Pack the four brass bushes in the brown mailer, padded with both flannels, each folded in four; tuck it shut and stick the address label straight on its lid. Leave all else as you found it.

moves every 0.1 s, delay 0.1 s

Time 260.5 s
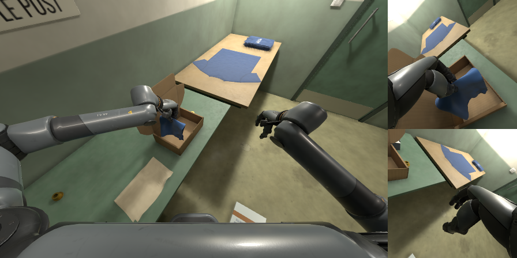C552 R577616336500600500514500599050t517513624i527580625m506580624r484580621e618595238 L474623358500600500448500415000t516463624i524446625m506447625r487451622e390564282 E500552

L485500475
L485500474
L484501474
L483501474
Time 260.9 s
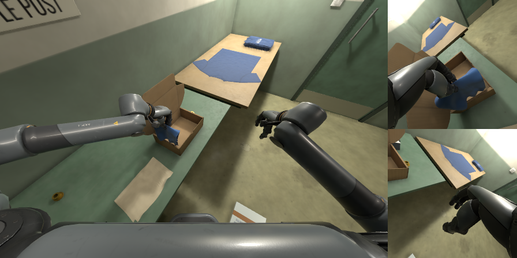C552 R577616336500600500514500599050t517513624i527580625m506580624r484580621e618595238 L467623347500600500448500415000t516463624i524446625m506447625r487451622e383559272 E500552

L483503474
L486511477
L490519483
L495526492
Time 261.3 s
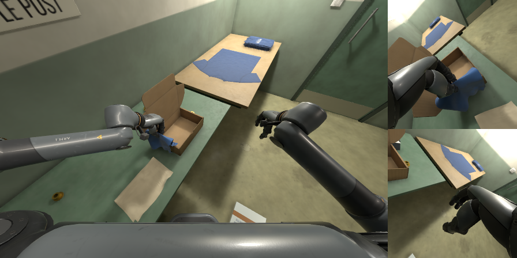C552 R577616336500600500514500599050t517513624i527580625m506580624r484580621e618595238 L461625336500600500448500415000t516463624i524446625m506447625r487451622e378554262 E500552

L500529501
L506526510
L510520516
L512514520
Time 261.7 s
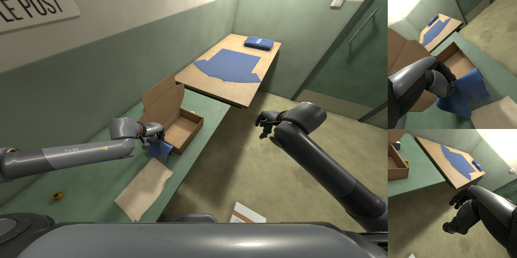C552 R577616336500600500514500599050t517513624i527580625m506580624r484580621e618595238 L460637336500600500448500415000t516463624i524446625m506447625r487451622e379561262 E500552

L513511521
L512510521
L511509520e512510518
L511508518
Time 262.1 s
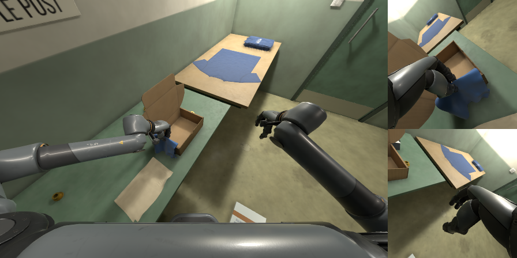C552 R577616336500600500514500599050t517513624i527580625m506580624r484580621e618595238 L465643345500600499448500415000t516463624i524446625m506447625r487451622e384570270 E500552

L511507518
L510508517
L509508516
L508508515
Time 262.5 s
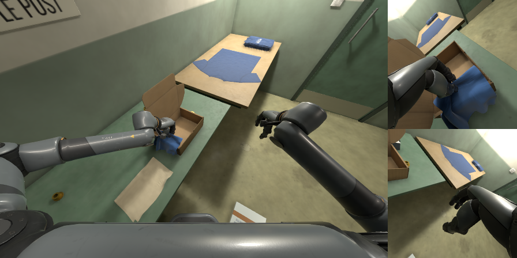C552 R577616336500600500514500599050t517513624i527580625m506580624r484580621e618595238 L470646353500600499448499415000t516463624i524446625m506447626r487451622e390574277 E500552

L508507515
L508507514
L508506512
L505503508
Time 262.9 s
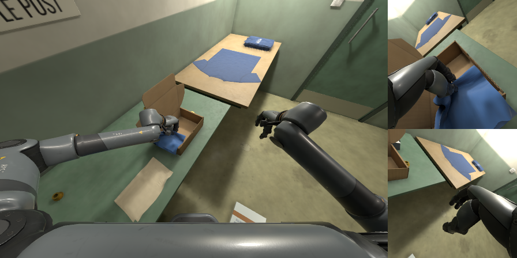C552 R577616336500600500514500599050t517513624i527580625m506580624r484580621e618595238 L474650359500600499448499415000t516463624i524446625m506447626r487451622e395577282 E500552

L501501503
hold
L499500499
hold
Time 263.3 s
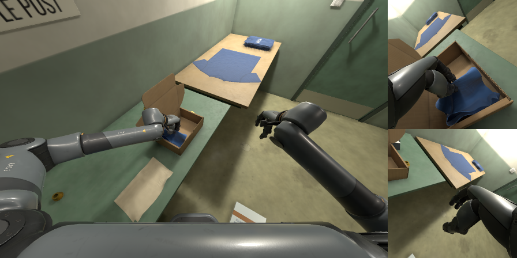C552 R577616336500600500514500599050t517513624i527580625m506580624r484580621e618595238 L475651361500600499448500415000t516463624i524446625m506447626r487451622e396578284 E500552

hold
hold
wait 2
L502502503
L504505506
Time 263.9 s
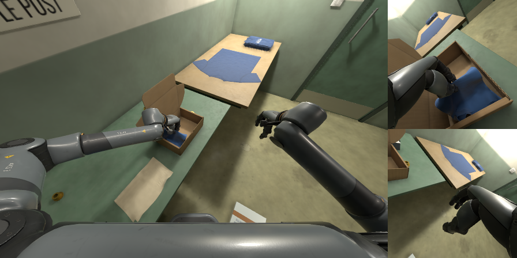C552 R577616336500600500514500599050t517513624i527580625m506580624r484580621e618595238 L475651362500600500448500415000t516463624i524446625m506447626r487451622e396578284 E500552

L505507508
L505507508501501500500
L504508508
L505508509
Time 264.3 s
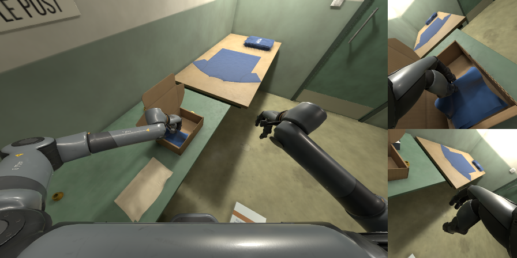C552 R577616336500600500514500599050t517513624i527580625m506580624r484580621e618595237 L477654365500600500447500415000t516463624i524446625m506447626r487451622e399580286 E500552

L506508511
L507508512
L508508513500500501500
L509508514
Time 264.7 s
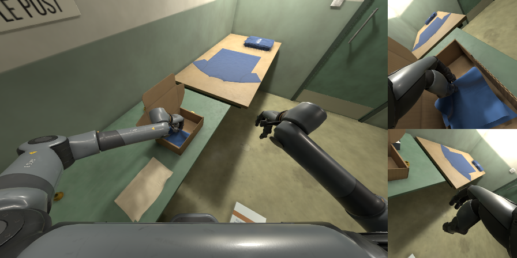C552 R577616336500600500514500599050t517513624i527580625m506580624r484580621e618595238 L480658370500600500447500415000t516463624i524446625m506447626r487451622e404583289 E500552

L509508514499500501500
L508508514
L509507515499500501500
L509507515499500501500
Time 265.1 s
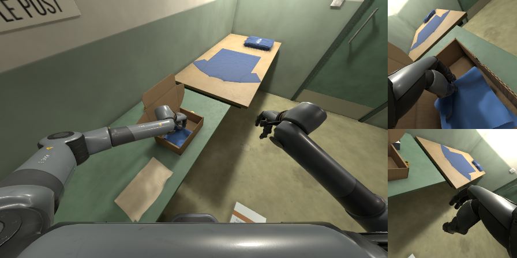C552 R577616336500600500514500599050t517513624i527580625m506580624r484580621e618595238 L483662376499600498447498415000t516463624i524446625m506447626r487451622e411584293 E500552

L509504515499500501500
L508504513498500501500
L508503513e518496511
L507503512499500501500
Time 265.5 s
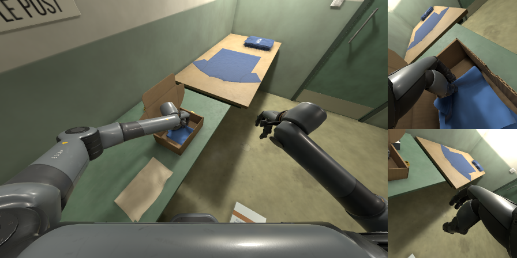C552 R577616336500600500514500599050t517513624i527580625m506580624r484580621e618595238 L487664382497600495447495415000t516463624i524446625m506447626r487451622e420584298 E500552

L507502511499500501500
L507502510499500501500
L506502510499500501500
L505501509499500501500
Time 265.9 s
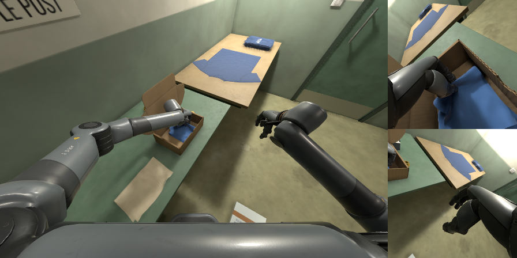C552 R577616336500600500514500599050t517513624i527580625m506580624r484580621e618595238 L490665387496600494447493415000t516463624i524446625m506447626r487451622e428583302 E500552

L503501505
hold
hold
hold
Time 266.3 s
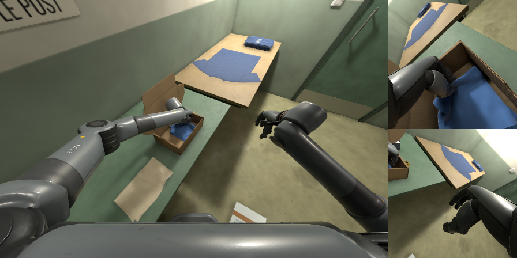C552 R577616336500600500514500599050t517513624i527580625m506580624r484580621e618595238 L491665389495600493447491415000t516463624i524446625m506447626r487451622e432583303 E500552

Lt505467484i499519491m500511494r500500499
Lt503482493i499508496m500503497r499494500
Lt501500499i501494500m500493499r499489500
Lt501507500i501490500m500491499
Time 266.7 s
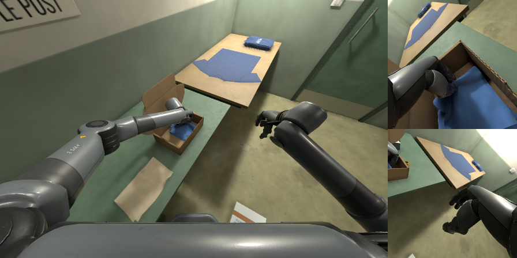C552 R577616336500600500514500599050t517513624i527580625m506580624r484580621e618595238 L491665389495600493447492415001t516463624i524446625m506445625r487448621e432583303 E500552

Lt501508500i501491499m500491499r499492499
Lm500493500r499494500
Li500498500m500495500
Lm500498500
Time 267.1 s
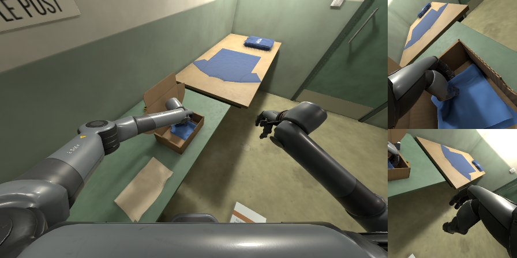C552 R577616336500600500514500599050t517513624i527580625m506580624r484580621e618595238 L491665389495600493447492415017t517470623i525436624m506436624r486438621e432583303 E500552

Lt500499500i500501500
Li500501500m500501500
Lm500502500
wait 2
L500492499t500501500
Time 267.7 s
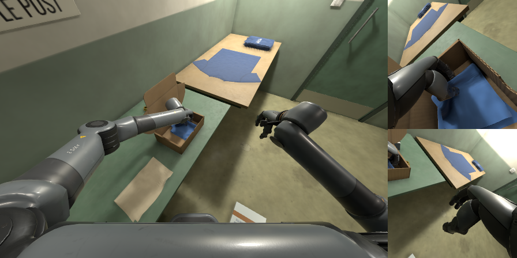C552 R577616336500600500514500599050t517513624i527580625m506580624r484580621e618595238 L491665389495600493447492415016t517469623i525437625m506436624r486437621e432583303 E500552

L500484499501499499500
L499479499502499499500
L498478496
L496476492501500499500
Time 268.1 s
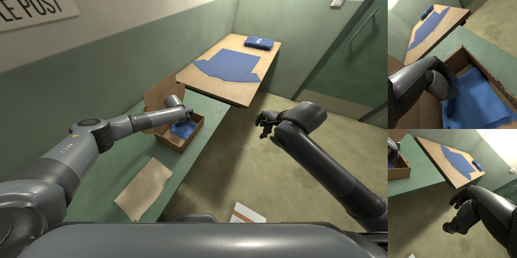C552 R577616336500600500514500599050t517513624i527580625m506580624r484580621e618595238 L491658388496600495448494415017t517470623i525437625m506436624r486437621e428581303 E500552

L493476488502500498500
L490477483
L490478480501500499500e471488490
L490479479501500499500
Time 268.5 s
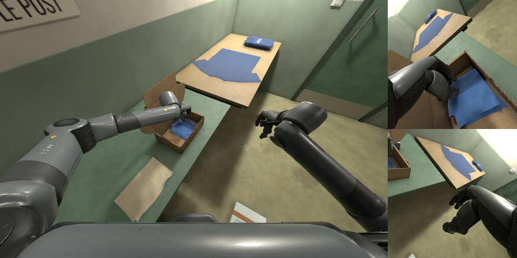C552 R577616336500600500514500599050t517513624i527580625m506580624r484580621e618595238 L488648383498600498448497415017t517470623i525437625m506436624r486437621e417578300 E500552

L490481480501500499500
L491483482
L491485484
L493486486500500499500
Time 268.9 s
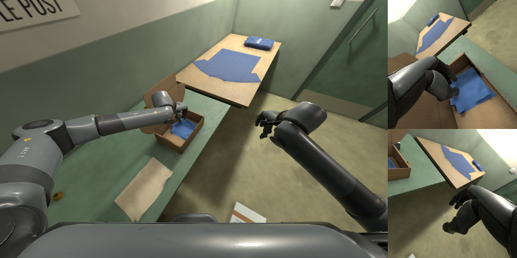C552 R577616336500600500514500599050t517513624i527580625m506580624r484580621e618595238 L484640374499600499448499415017t517470623i525437625m506436624r486437621e406574295 E500552

L494488488501500499500
L496493493
hold
L501500500
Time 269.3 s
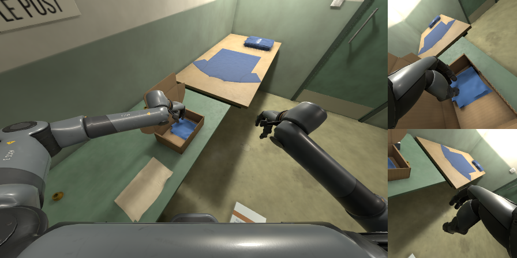C552 R577616336500600500514500599050t517513624i527580625m506580624r484580621e618595238 L482635370500600501448501414017t517470623i525437625m506436624r486437621e401571292 E500552

hold
hold
hold
L493502489t500506500i501494500m500494500r499493500
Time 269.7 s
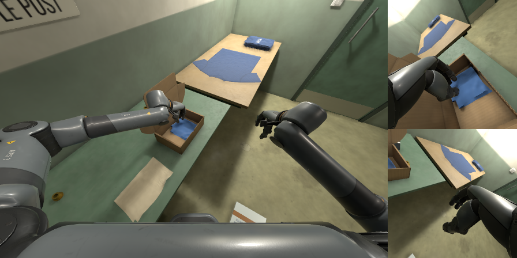C552 R577616336500600500514500599050t517513624i527580625m506580624r484580621e618595238 L482635370500600500448500414017t517470623i525437625m506436624r486437621e401571292 E500552

L487505479t500512500i501488500m500488500r499490500
L484506476t500516500i502484500m500485500r499485500
L484505475t500517500i502484500m500484500r499488500
L484505474499500500500i501489500r499488500
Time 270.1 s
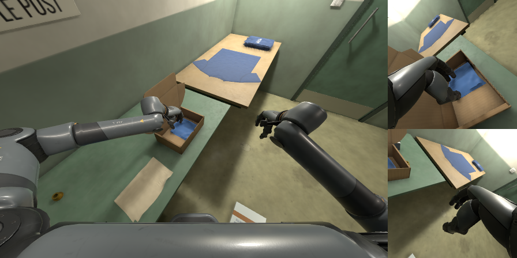C552 R577616336500600500514500599050t517513624i527580625m506580624r484580621e618595238 L477637362500600501448501414043t517483624i526423625m506423624r485424621e396571286 E500552

L484506474
L483507473
L482507472
L480508471e483490476
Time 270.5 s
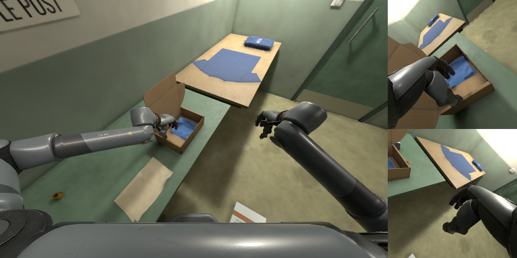C552 R577616336500600500514500599050t517513624i527580625m506580624r484580621e618595238 L469640350500600500448500415060t517492623i527415625m506415624r484415621e388570277 E500552

L478509470499499500500e484488475
L476511470
L474512470
L471514471
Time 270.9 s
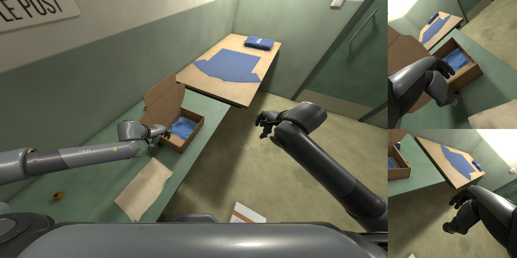C552 R577616336500600500514500599050t517513624i527580625m506580624r484580621e618595238 L459644337500600500449500414060t517492623i527415625m506415624r484415621e381566265 E500552

L468514471
L465514473500499499500
L461512476500498499500
L456509480500495500500
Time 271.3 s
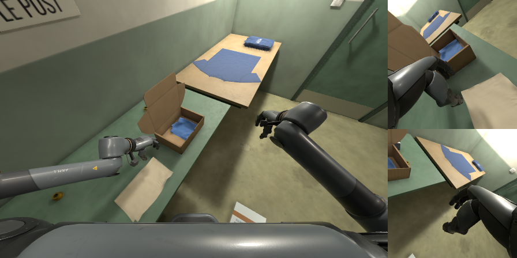C552 R577616336500600500514500599050t517513624i527580625m506580624r484580621e618595238 L445650325501600500450500414060t517492623i527415625m506415624r484415621e376559252 E500552

L453505485500492500500
L450503489500490500500
L450502491500490500500
L457501493500491500500
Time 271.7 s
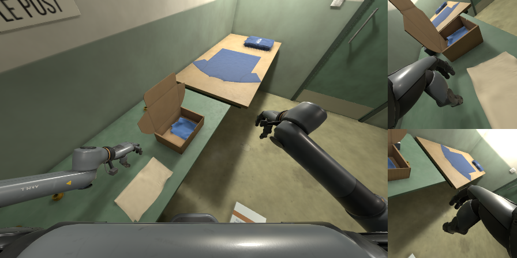C552 R577616336500600500514500599050t517513624i527580625m506580624r484580621e618595238 L424652318500600500461501408060t517492623i527415625m506415624r484415621e374548241 E500552

L463501494499493500500
L467502494499494500500e501491491
L469502494500494500500e501497488
L468502493500493500500
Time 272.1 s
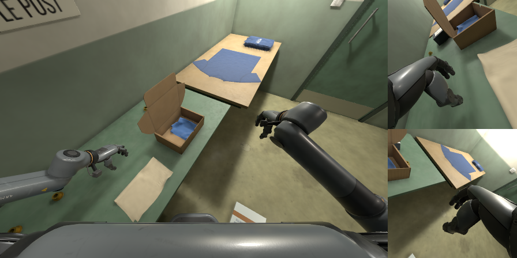C552 R577616336500600500514500599050t517513624i527580625m506580624r484580621e618595238 L408652316500600500470500405060t517492623i527415625m506415624r484415621e375543236 E500552

L467501493500493500500
L463500492500493500500
L457501489500491500500
L456501485500489500500
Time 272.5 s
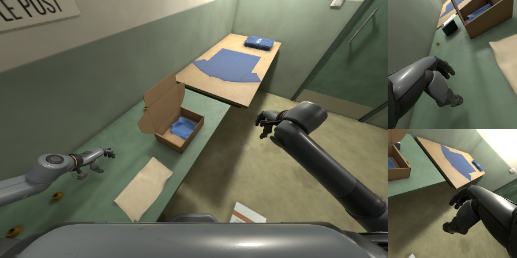C552 R577615336500600500514500599050t517513624i527580625m506580624r484580621e618595238 L392653312500600500481500402060t517492623i527415625m506415624r484415621e375545227 E500552

L459501481500487500500
L463501478500486500500
L465501476500486500500
L468501476500487500500
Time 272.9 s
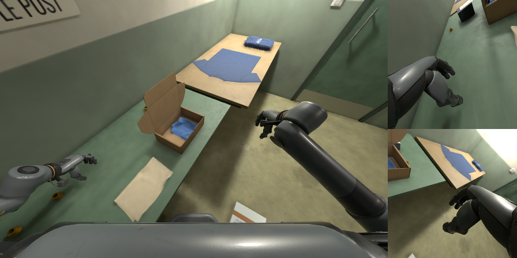C552 R577615336500600500514500599050t517513624i527580625m506580624r484580621e618595238 L374653303501600500501500400060t517492623i527415625m506415624r484415621e377547215 E500552

L470501477500487501500e507508475
L471501478500488501500e508512475
L471502478499488500500e508513478
L473502480499489500500e508511482
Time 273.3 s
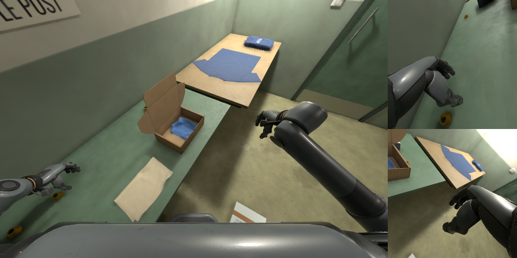C552 R577615336500600500514500599050t517513624i527580625m506580624r484580621e618595238 L361653292500600500520500402060t517492623i527415625m506415624r484415621e380550204 E500552

L475501481500490500500e508510483
L476501481500490500500e508508485
L476501482500490500500e506506489
L477501483500490500500e506505490
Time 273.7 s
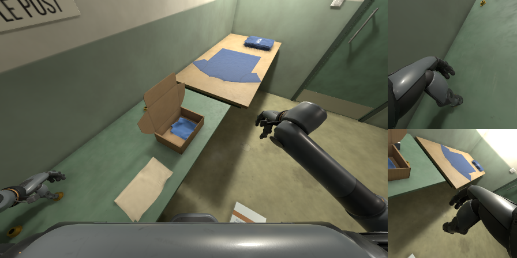C552 R577616336500600500514500599050t517513624i527580625m506580624r484580621e618595238 L350654284500600500535500406060t517492623i527415625m506415624r484415621e384555196 E500552

L478501483500491500500e505506492
L485500489500494500500e503501495
Le500501500
hold
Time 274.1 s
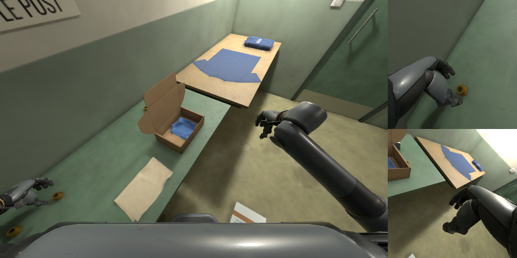C552 R577615336500600500514500599050t517513624i527580625m506580624r484580621e618595238 L342654278501600500545500411060t517492623i527415625m506415624r484415621e386557193 E500552

hold
L498506500t500497500i500501500m500501500r500502500
L496512501500501501500t500495500
L495516501t500491500i500504500m500502500
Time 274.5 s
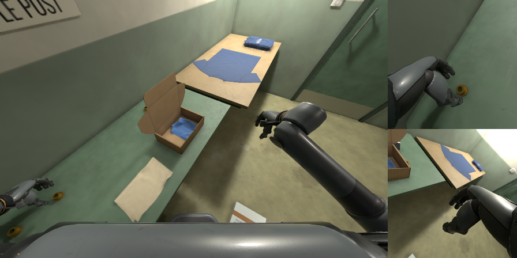C552 R577616336500600500514500599050t517513624i527580625m506580624r484580621e618595238 L342656278500600500545500411058t517490623i527416625m506416624r484416621e386558193 E500552

L494519501t500498500i500501500m500500501
L496520501t500502500i500501500m500501500
L498520500m500501500
L500518500
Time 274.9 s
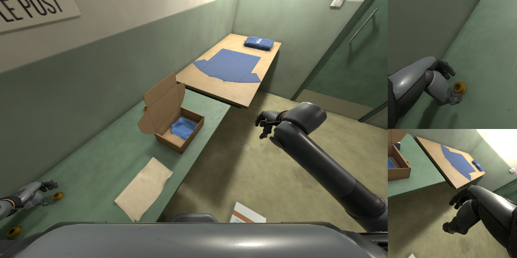C552 R577616336500600500514500599050t517513624i527580625m506580624r484580621e618595237 L340665278500600500545500411054t517487624i527417625m506417625r484417621e386567194 E500552

L500514500
L500508500
hold
hold
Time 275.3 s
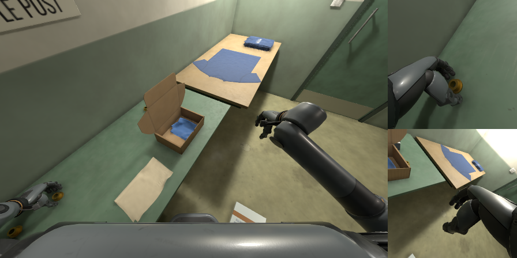C552 R577616336500600500514500599050t517513624i527580625m506580624r484580621e618595238 L340670278500600500545500411055t517489623i527418625m506417624r484417621e387573196 E500552

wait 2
Lt500497500i500503500m500503500r500503500
Lt500491500i499508500m500508500r501508500
Lt500488500i499512500m500512500r501512500
Lt500489500i499512500m500512500r501512500
Lt500490500i499512500m500512500r501512500
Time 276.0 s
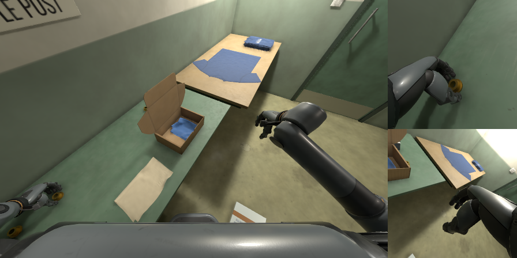C552 R577616336500600500514500599050t517513624i527580625m506580624r484580621e618595238 L340670278500600500545500411041t517482624i526425625m506425625r485424621e387572196 E500552

Lt500492500i499506500m500505500r501506500
Lt500503500i500502500m500505500r500505500
Lt501495498i500504498m500501499r500504500
Lt501493498i500505498
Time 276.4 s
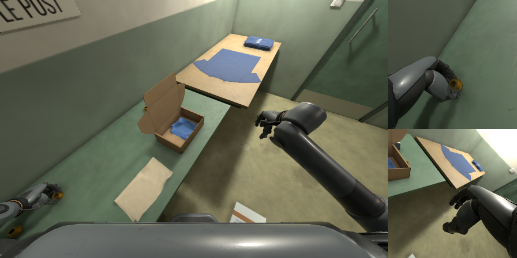C552 R577616336500600500514500599050t517513624i527580625m506580624r484580621e618595238 L340670278500600500545500411025t516475624i525433625m506434625r486435621e387572196 E500552

Lt501488498i499506499m500503499r500505500
Lt501489498i499506499m500504499
Lt501489498i499507499
Lt501488497i499508498m500506498
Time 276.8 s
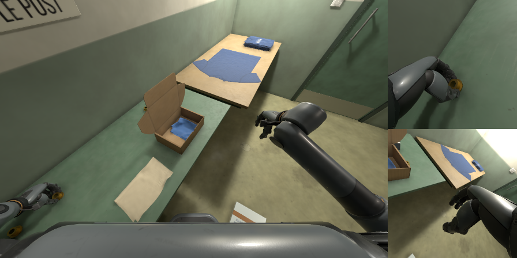C552 R577616336500600500514500599050t517513624i527580625m506580624r484580621e618595238 L340670278500600500545500411023t517474623i525435625m506434625r486440621e387572196 E500552

L499499500t501486497i499509498
L499489500t502485496m500506498r500501500
L500477500t502484496i499510497m500507498
L503471502t503483496i499511497e494472498
